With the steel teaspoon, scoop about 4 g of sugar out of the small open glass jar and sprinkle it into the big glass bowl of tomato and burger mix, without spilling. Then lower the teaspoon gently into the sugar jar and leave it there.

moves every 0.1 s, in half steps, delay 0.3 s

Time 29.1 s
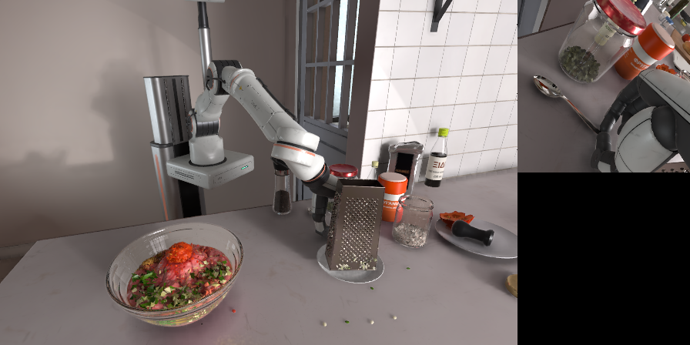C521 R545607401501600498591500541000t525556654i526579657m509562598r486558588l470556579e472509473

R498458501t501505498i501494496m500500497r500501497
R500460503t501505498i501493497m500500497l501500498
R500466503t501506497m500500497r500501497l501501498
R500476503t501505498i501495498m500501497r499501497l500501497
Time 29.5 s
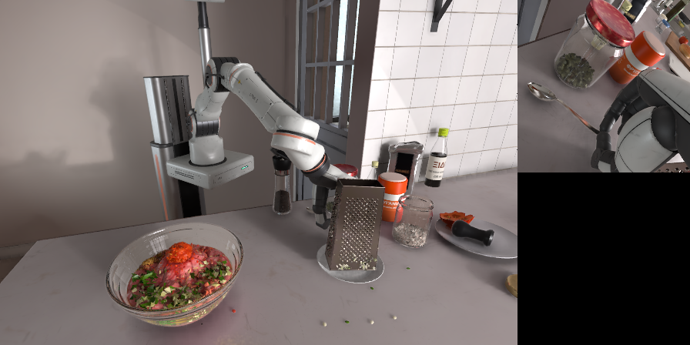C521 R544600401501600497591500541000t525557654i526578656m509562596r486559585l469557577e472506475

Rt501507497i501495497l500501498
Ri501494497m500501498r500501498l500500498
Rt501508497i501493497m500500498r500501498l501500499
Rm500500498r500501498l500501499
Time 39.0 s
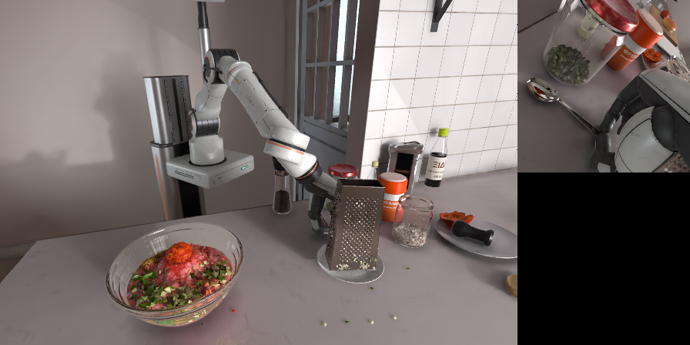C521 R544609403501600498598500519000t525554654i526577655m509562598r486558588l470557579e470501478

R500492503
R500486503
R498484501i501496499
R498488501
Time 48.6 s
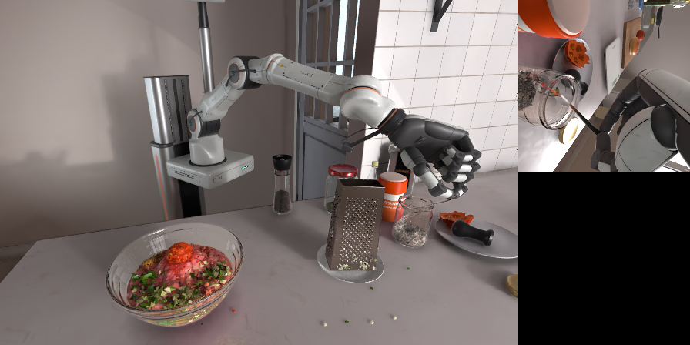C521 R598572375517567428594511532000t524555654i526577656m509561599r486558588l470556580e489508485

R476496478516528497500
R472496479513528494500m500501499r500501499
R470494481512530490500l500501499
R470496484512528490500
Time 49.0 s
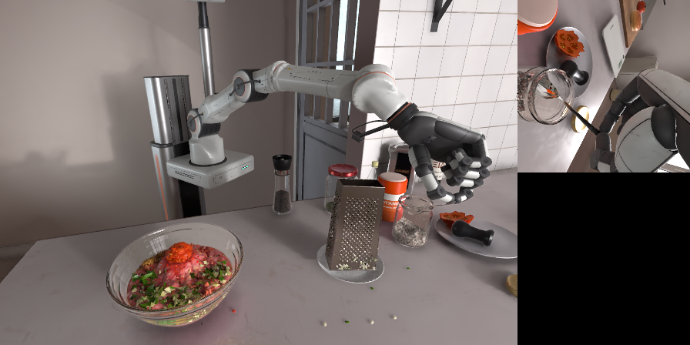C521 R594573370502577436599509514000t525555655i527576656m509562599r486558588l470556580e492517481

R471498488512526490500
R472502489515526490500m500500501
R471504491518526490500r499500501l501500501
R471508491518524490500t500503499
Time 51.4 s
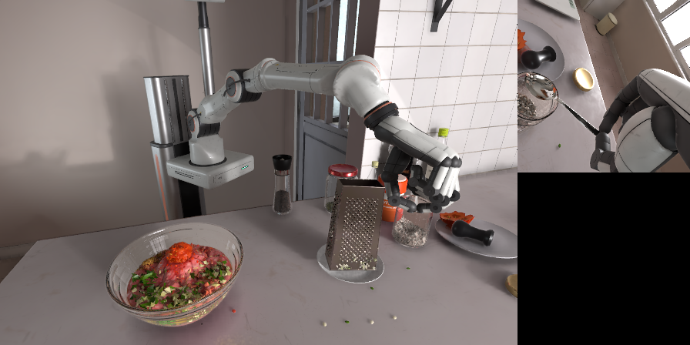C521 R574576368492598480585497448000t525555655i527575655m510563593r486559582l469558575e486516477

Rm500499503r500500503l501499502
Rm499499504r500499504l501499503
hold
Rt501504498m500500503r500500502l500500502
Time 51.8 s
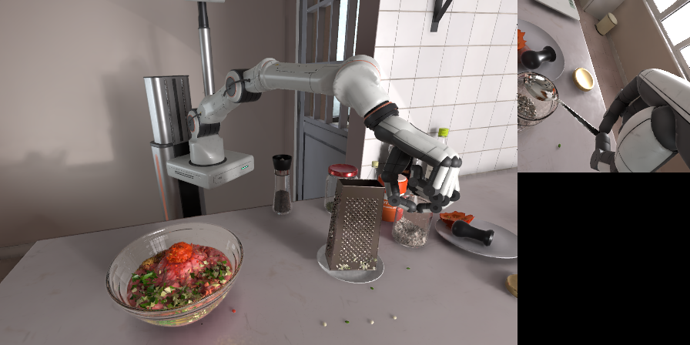C521 R574576368492598480585497448000t525555655i527575656m510562594r486559584l470557576e486516477

hold
hold
hold
hold
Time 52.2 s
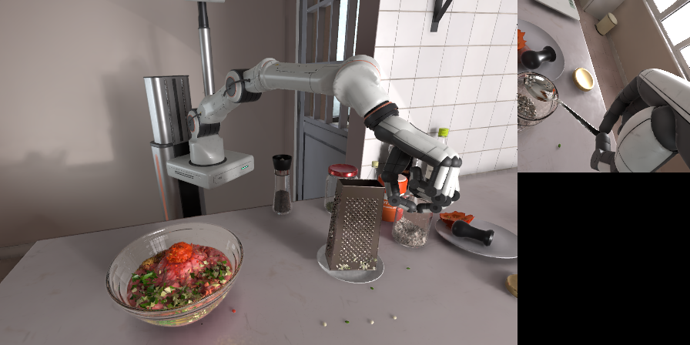C521 R574576368492598480585497448000t525555655i527575656m509562598r486559587l469557579e486516477

hold
R503492500496494501500
R507484496490488504500
R512478495483482504500
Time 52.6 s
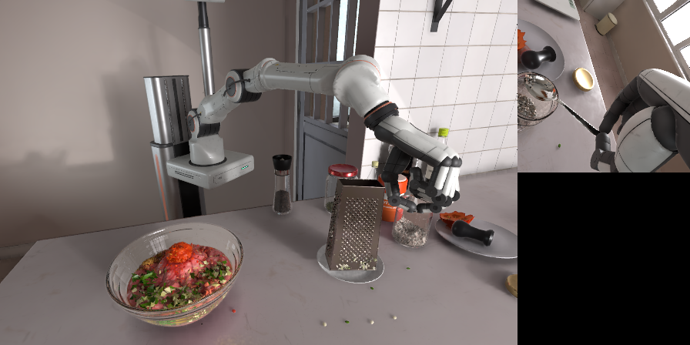C521 R574576368492598480585497448000t525555655i527575656m509562598r486559587l469557579e486516477

R516474497478478506500
R519472497478474506500
R520472499477474504500
R520476501477474504500
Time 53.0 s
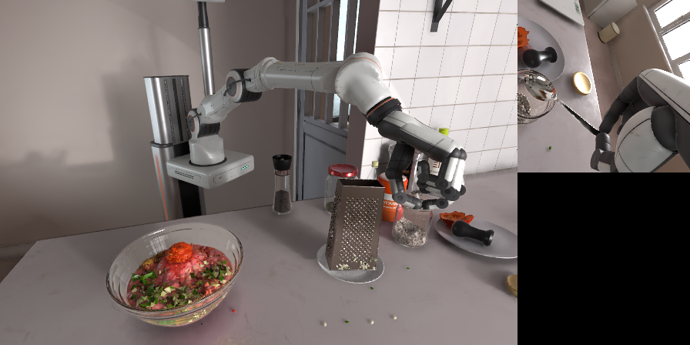C521 R576572366492595468591494460000t525555655i527575656m509562598r486559587l469557579e487515478

R521474506476474502500
R519476507476474502500
R518478508477474501500
R519482510477474501500
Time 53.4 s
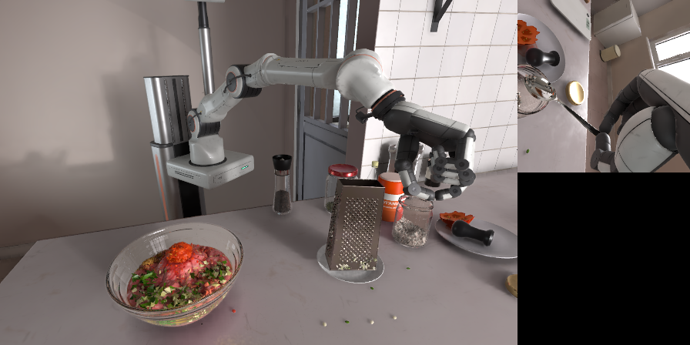C521 R582566365497587451598492480000t525555655i527575656m509562598r486559587l469557579e486511481

R520484511477474501500
R522486516477472501500
R522488516477472501500
R520490517479474500500
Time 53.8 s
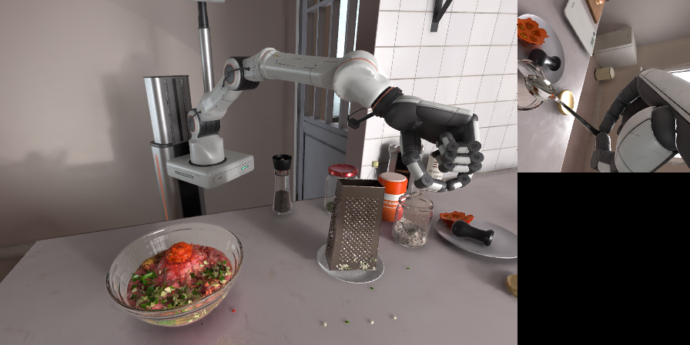C521 R587562366507577437600492501000t525555655i527575656m509562598r486559587l469557579e485506484

R517494520479474497500
R514494519479476497500
R511498519480478496500
R508500522482476494500
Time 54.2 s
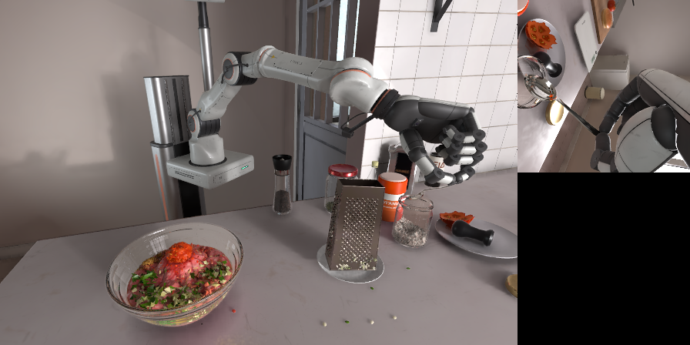C521 R593559369521565427597494523000t525555655i527575656m509562598r486559587l469557579e483502486

R506502522481476493500
R504506523481476490500
R504508523481474487500
R500510521481474484500
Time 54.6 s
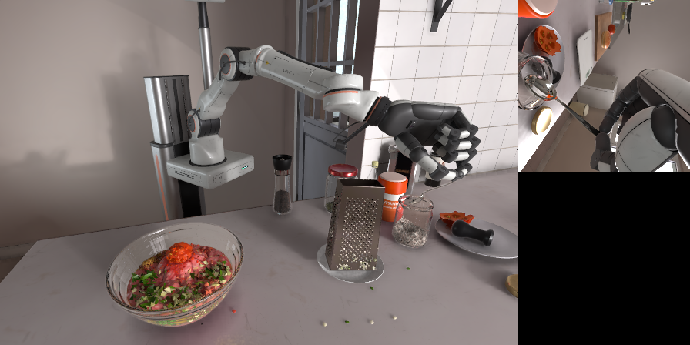C521 R596559373536553423592495539000t525555655i527575656m509562598r486559587l469557579e481499487

R498512523481474484500
R496516522483474483500
R493514522486472481500
R490518519487472479500
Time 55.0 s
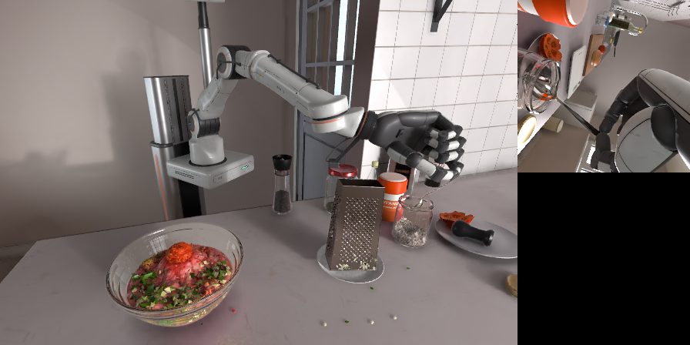C521 R598560378555536425582492556000t525555655i527575656m509562598r486559587l469557579e479499486

R489518518487474479500
R492516515491480484500
R492510509495486488500
R497504505498492494500
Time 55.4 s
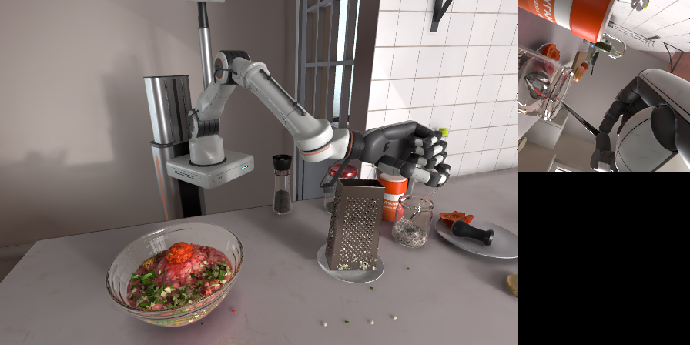C521 R597562382572519434569488572000t525555655i527575656m509562598r486559587l469557579e478504480

hold
hold
hold
R497504503499498498500
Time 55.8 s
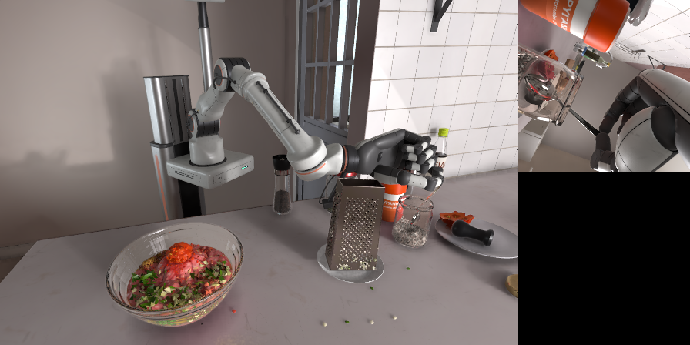C521 R597564383577514438563486576000t525555655i527575656m509562598r486559587l469557579e478507477

R495512504497496497500
R493520504498496494500
R491522505498494494500
R491524505497494497500
R493520504499494498500
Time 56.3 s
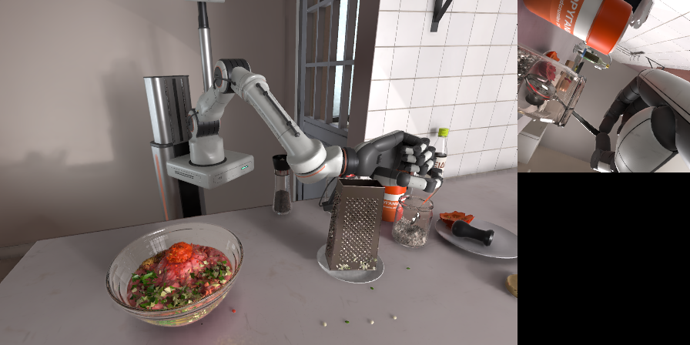C521 R596566384579512439562486577000t525555655i527575656m509562598r486559587l469557579e478510476

R494516502501494502500
R494510500503494503500
R497502500504496507500i500498499
R498502501505496512500m500500499r500500499
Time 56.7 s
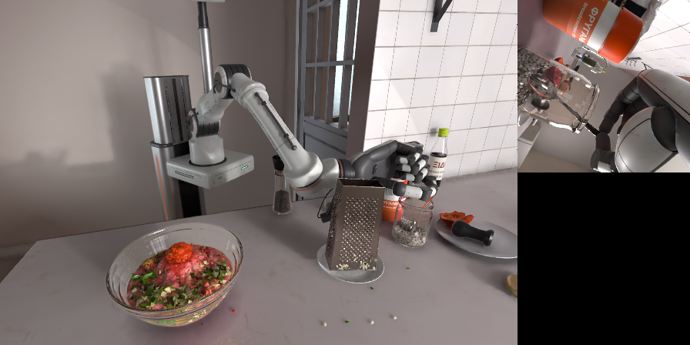C521 R595571385581510443558486580000t525555655i527575656m509562598r486559587l469557579e478514473

R500498503503498513500m500500498l501500499
R498502504502500514500r499500498
R501500504502500514500l501500499
R502498506502500514500
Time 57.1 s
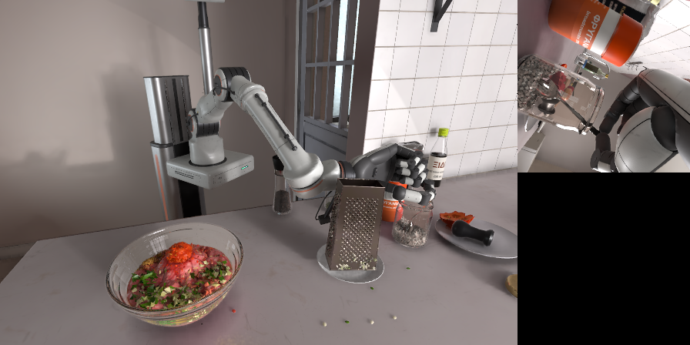C521 R595572385583516446556487582000t525555655i527575656m509562598r486559587l469557579e478514473

R502498506500502516500
R505498506499502517500
R505498506499502514500m500500501r500500501
R503496503499502511500l500500501
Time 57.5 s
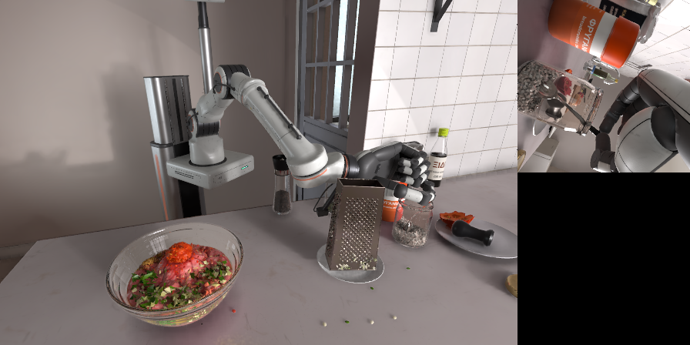C521 R595573385580526446557492582000t525555655i527575656m509562596r486559586l470557578e478511475

R500498503499502508500
Rr500500501
Rm499500501
hold
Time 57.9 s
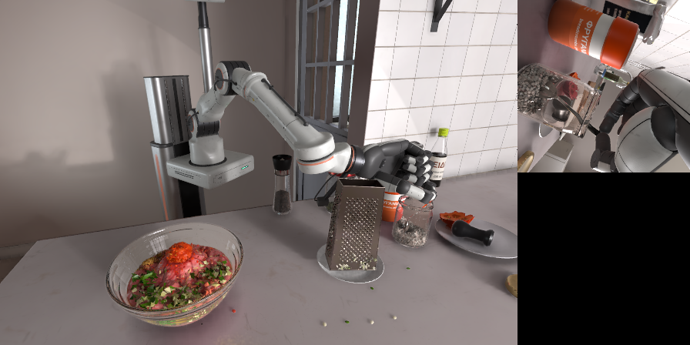C521 R596574386577533445559498581000t525555655i526576656m509562597r486558586l469557578e479509476

hold
hold
hold
hold
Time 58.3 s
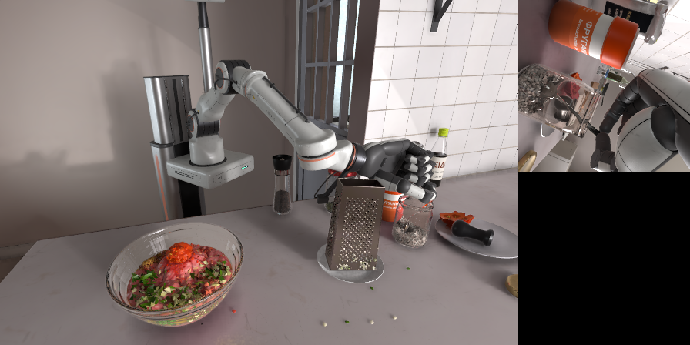C521 R596574386576533445559499581000t525555655i526576656m509562598r486558587l469557579e479509477

hold
hold
hold
hold
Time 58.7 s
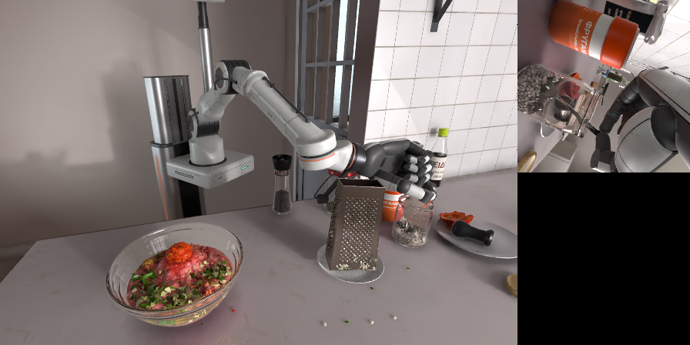C521 R596574386576533445559499581000t525555655i526576656m509562598r486558587l469557579e479509477

hold
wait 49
R498496501500504503500
R500494500502506506500
R501494502504510510500
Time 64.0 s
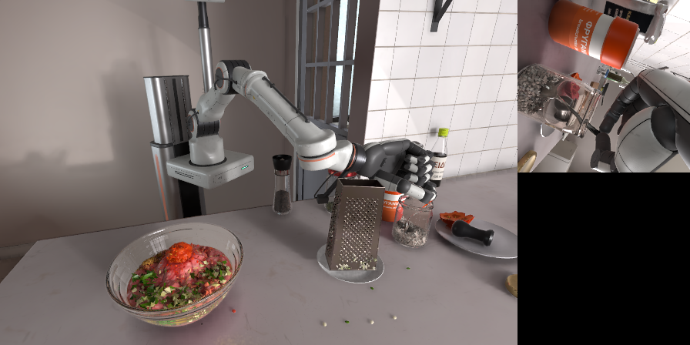C521 R596574386576533445559499581000t525555655i526576656m509562598r486558587l469557579e479509476

R503494500505512512500t502504497
R504490499504514510500
R502492496504514510500m500500501
R503490497504514510500
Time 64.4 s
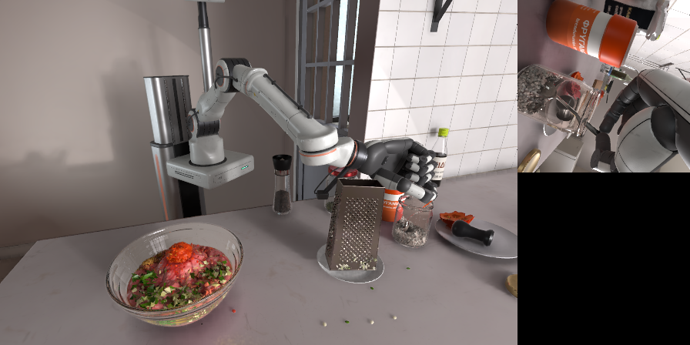C521 R596574385571538441563501577000t525555655i526576656m509562598r486558587l469557579e479506479

R503490497505514509500t501504498r500500501l501500501
R502490496504516507500
R502488493504516507500
R502488493505516506500
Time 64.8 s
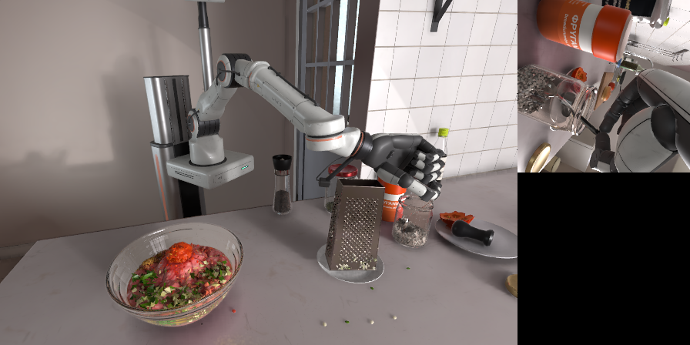C521 R597573384562545436571503571000t526556655i526576656m509562598r486558587l469557579e480503482

R502490490507518508500t499502499
R501492489508522509500t499503499i501497499m500500499r500500499l501500499
R502490487508524509500t499504498i500496498
R500492487509524508500t500504498i501496498m500501498r500500498l500500498
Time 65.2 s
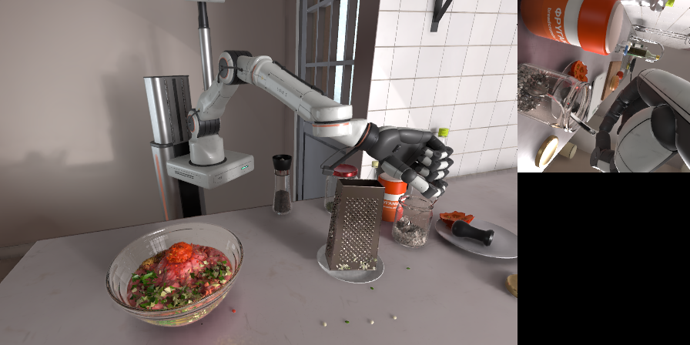C521 R597572382551551431579505562000t526557654i527575656m509562599r486558588l469557580e482502484

R500492484512524508500t500505498i501495498
R497494481512526508500t500505498m500501498r500501498l500501498
R496494483512524508500t500501500i500499500m500500496r500501496l501501497
R495494488510518505500t499500500m500500497
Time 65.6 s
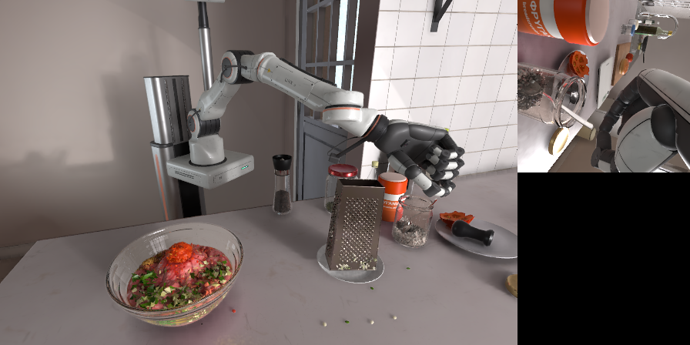C521 R597572378535560428588506548000t525558654i527575655m509562597r486558586l469557578e484503485

R495496494507512502500m500500499r500500499l501500500
Rt500501499i500499499m500500502r500500502
Rm500500503l500500502
R498498501
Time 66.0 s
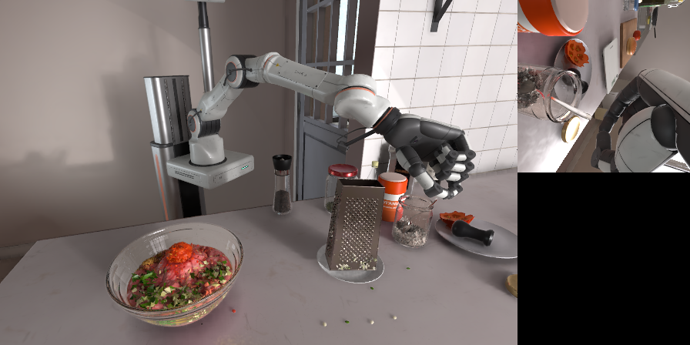C521 R595572375520568429594508534000t525557654i527575656m509563593r486559583l470558575e487506485

Ri500499500r500500501
Rm500500501
hold
Rl501499501
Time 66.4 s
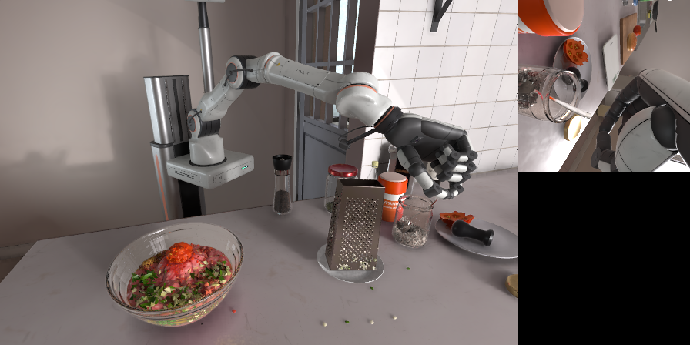C521 R595572375519568429594507533000t525557654i527576656m509562596r486559586l470557578e487506485

hold
hold
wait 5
R498498507497498500500t500501500m500500501r499500501
R499498511492494499500t500497500i500504500m500500503r499499503l501500502
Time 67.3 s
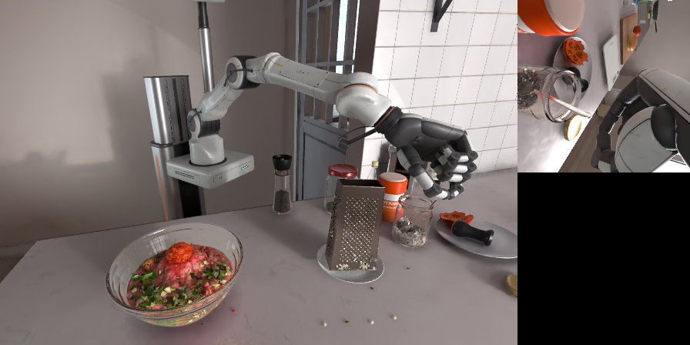C521 R595572375519568429594507533000t525557654i527576656m509562596r486559586l470557578e487506485

R502500514489492499500t500491500i499510500m500498505r500497505l500500502
R500502516487492498500t500488501i498512500m500498506r500498505l500499502
R500504516487492498500m500499505r500499504l500500502
R499504517489492499500r500500503l500500502
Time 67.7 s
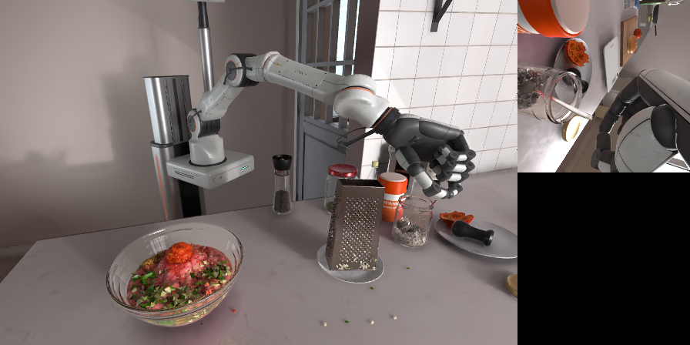C521 R596571376522564427593509536000t525553654i526580656m509562600r486557589l470557580e486503486

R497506515490492501500t500499500m500501502r500501502l501500502
R498506513490494501500m499501501l501500502
R498508513492496499500l501500502
R496510514494496500500l500499502
